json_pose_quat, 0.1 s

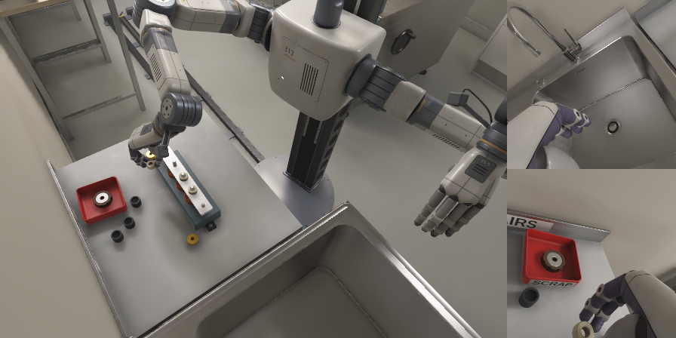R 603 -119 954, 0 0 -100, 57 -82 0, 16, tips 16 31 124, 24 64 125, 6 60 125, -10 43 56, -22 42 51. L 323 480 1110, 0 0 -100, -100 0 0, 96, tips 15 12 123, 21 -106 124, 4 -106 125, -13 -107 122, -28 -104 102. Base. Camera 833 412 1673, -46 -36 -81, -67 74 5
{"right": {"position": [0.603, -0.119, 0.954], "rotation": [0.000, 0.954, 0.300, -0.001], "gripper": 0.016, "thumb": [0.016, 0.031, 0.124], "index": [0.024, 0.064, 0.125], "middle": [0.006, 0.060, 0.125], "ring": [-0.010, 0.043, 0.056], "little": [-0.022, 0.042, 0.051]}, "left": {"position": [0.323, 0.480, 1.110], "rotation": [0.000, -0.707, 0.707, 0.000], "gripper": 0.096, "thumb": [0.015, 0.012, 0.123], "index": [0.021, -0.106, 0.124], "middle": [0.004, -0.106, 0.125], "ring": [-0.013, -0.107, 0.122], "little": [-0.028, -0.104, 0.102]}, "base": [0.000, 0.000, 0.000]}

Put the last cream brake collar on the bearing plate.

{"right": {"position": [0.591, -0.113, 0.961], "rotation": [0.000, 0.926, 0.378, -0.001], "gripper": 0.001, "thumb": [0.016, 0.039, 0.122], "index": [0.023, 0.060, 0.124], "middle": [0.006, 0.056, 0.123], "ring": [-0.010, 0.044, 0.055], "little": [-0.021, 0.041, 0.051]}}
